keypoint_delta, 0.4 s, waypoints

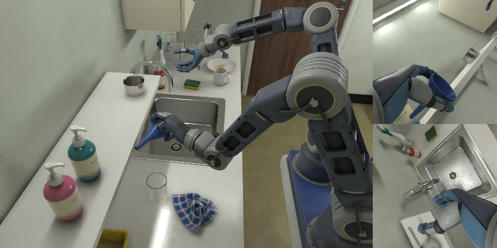R -35 547 1068, -99 11 11, 13 96 26, 61, tips 12 3 104, 18 77 105, 3 76 105, -11 77 102. L -81 578 670, -69 57 44, 47 82 -33, 66, tips 13 2 105, 20 -78 106, 5 -74 105, -8 -37 46. Camera 966, 0 64 77, 100 0 0

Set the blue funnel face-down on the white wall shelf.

R500500500500496499501504501t500500500i500500500m500500500r500500500 L494495521447468438490503471t500491501i499505500m500503500r500500500
